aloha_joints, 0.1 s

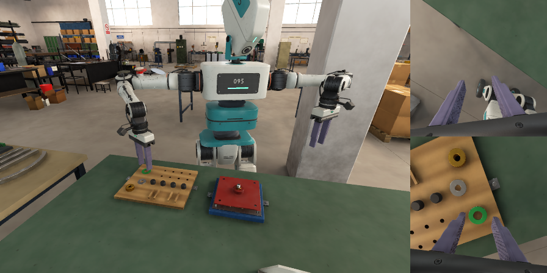R joints 96 101 -109 124 82 -80 73, 289 -446 38, 0 0 -100, -75 -66 0, 54. L joints 94 79 -87 128 -86 94 -106, 341 329 136, 0 0 -100, 42 -91 0, 54. Torso joints 371. Base. Camera 1061 -262 539, -90 10 -43, 11 99 1
[1.638, 1.379, -1.526, 2.229, -1.495, 1.649, -1.857, 0.42, 1.678, 1.758, -1.904, 2.166, 1.424, -1.393, 1.268, 0.42, 0.371, 0.000, 0.000, 0.000]

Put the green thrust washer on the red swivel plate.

[1.639, 1.378, -1.526, 2.229, -1.495, 1.651, -1.855, 0.42, 1.670, 1.751, -1.913, 2.160, 1.417, -1.377, 1.270, 0.42, 0.371, 0.000, 0.000, 0.000]
